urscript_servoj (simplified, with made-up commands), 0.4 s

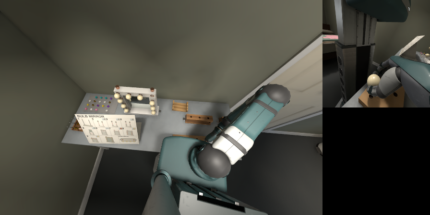R joints 35 68 112 57 -138, 193 -134 95, -57 -10 -82, -38 91 15, 31, tips 15 23 124, 21 70 125, 3 70 125. Torso joints 795. Base. Head 12 62. Camera 3 187 948, 46 10 -88, 22 -98 0
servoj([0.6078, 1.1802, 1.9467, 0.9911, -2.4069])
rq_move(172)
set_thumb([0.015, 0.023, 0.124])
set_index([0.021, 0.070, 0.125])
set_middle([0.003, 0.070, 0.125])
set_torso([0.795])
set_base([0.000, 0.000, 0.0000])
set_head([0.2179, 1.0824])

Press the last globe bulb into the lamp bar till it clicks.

servoj([0.6079, 1.1672, 1.9553, 0.9986, -2.4061])
rq_move(212)
set_thumb([0.017, 0.040, 0.120])
set_index([0.021, 0.057, 0.122])
set_middle([0.004, 0.064, 0.123])
set_base([0.000, 0.000, 0.0005])
